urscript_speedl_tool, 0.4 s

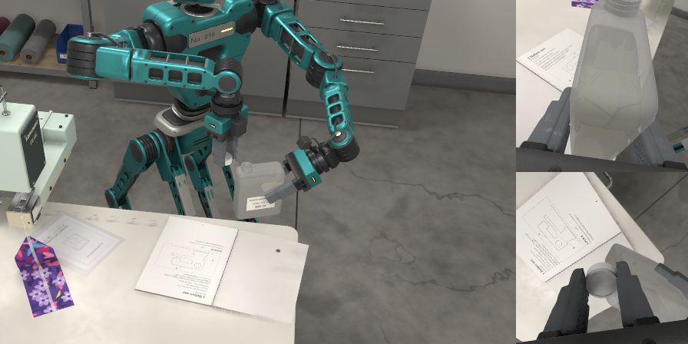R -14 900 1193, 0 100 -1, 59 0 80, 30. L 93 997 1201, -83 50 -23, -27 0 96, 53. Camera 1155, 4 62 78, 100 -7 0

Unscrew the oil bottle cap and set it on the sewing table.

speedl(in_tool([0.180, -0.102, 0.116, -0.01, 0.01, 1.12]), a=5) # right
rq_move(255) # right
speedl(in_tool([0.000, 0.011, 0.002, 0.15, -0.02, -0.08]), a=5) # left
rq_move(129) # left
